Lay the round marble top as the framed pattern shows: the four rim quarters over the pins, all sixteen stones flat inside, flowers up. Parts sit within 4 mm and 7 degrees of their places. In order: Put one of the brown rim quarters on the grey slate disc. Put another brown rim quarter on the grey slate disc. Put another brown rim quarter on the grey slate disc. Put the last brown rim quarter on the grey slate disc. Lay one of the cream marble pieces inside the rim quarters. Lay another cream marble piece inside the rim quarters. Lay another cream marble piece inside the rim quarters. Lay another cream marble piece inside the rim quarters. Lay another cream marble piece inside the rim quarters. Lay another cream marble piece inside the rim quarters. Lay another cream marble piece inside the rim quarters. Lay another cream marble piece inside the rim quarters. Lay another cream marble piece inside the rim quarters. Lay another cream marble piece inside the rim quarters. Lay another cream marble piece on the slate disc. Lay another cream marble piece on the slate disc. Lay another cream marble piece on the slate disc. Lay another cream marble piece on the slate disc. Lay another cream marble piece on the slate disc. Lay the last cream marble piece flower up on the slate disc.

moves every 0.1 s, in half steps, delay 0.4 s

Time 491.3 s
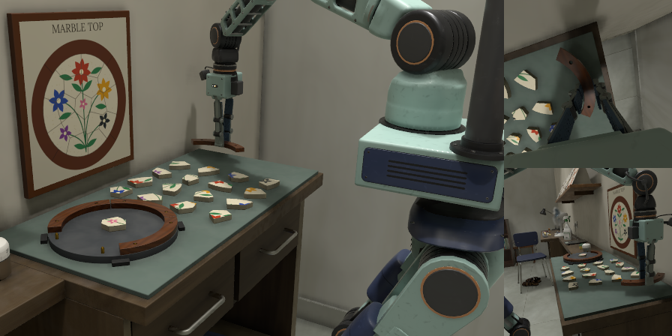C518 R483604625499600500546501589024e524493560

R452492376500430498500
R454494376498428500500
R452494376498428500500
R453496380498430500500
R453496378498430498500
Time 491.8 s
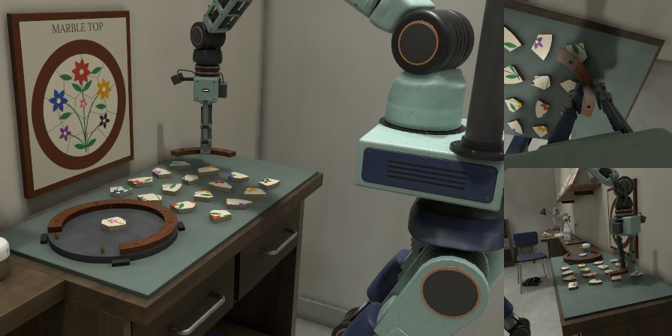C518 R472602597500600501493499600024e521479548

R453498378498430500500
R452498376500430500500e477490452
R452500376500430500500e475496452
R452502374498430500500e474500456
R453502378498430500500e475506460
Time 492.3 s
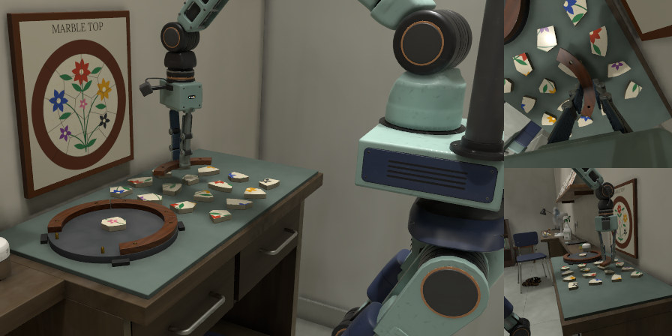C518 R460601564500600500432500573024e518471536

R451502378500428500500e473512462
R451504378500430500500
R452504376500430502500
R454506376500430502500
R454506376500430500500
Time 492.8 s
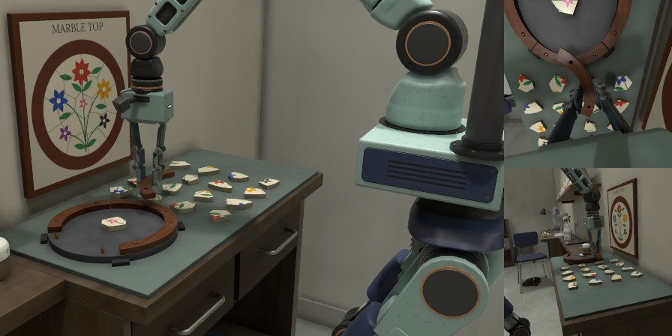C518 R447601530501600500401501515024e511470524

R453506378498430500500
R456508385498434502500
R458508394500440502500
R467506414500452502500
R475506434500462502500
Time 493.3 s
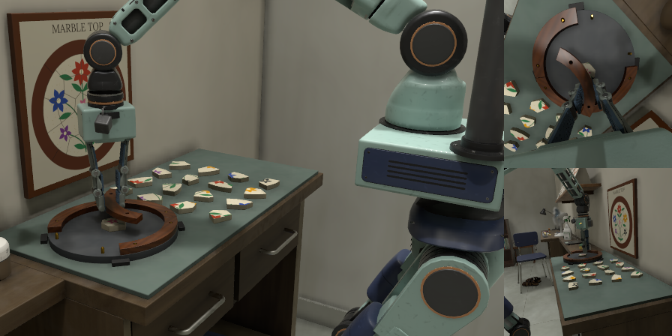C518 R435603496501600500413501450024e503476512

R484504458500474502500
R491502476500486500500
R496500491
hold
hold
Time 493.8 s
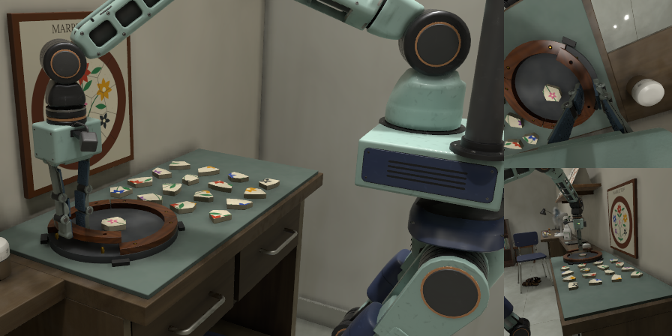C518 R426605473500600500446500416024e495487502

hold
R500500500
R500504500
R500508500500498500500
R500510500
R500510500
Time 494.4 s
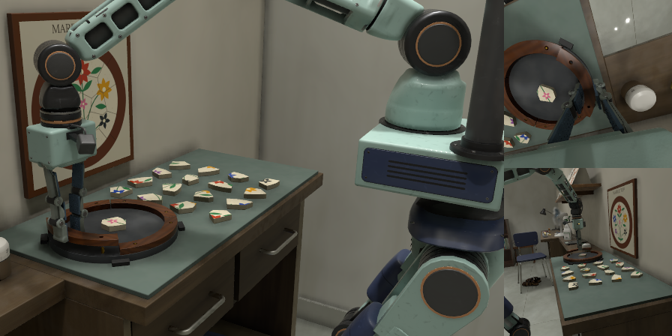C518 R425605471500600500449500414024e494489500

R502512500
R502512500
R500512500
R498510500
hold
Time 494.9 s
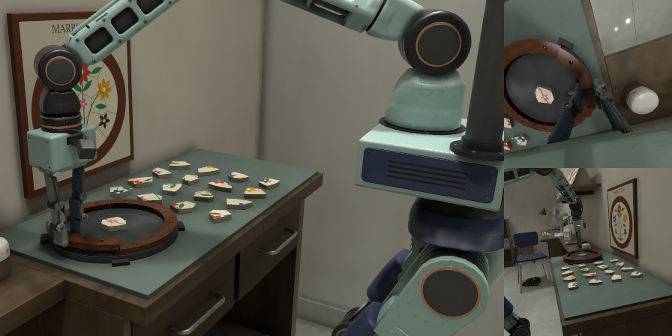C518 R425607471501600500449500414024e494490500

R500502500500500500510
hold
hold
R500500500
hold
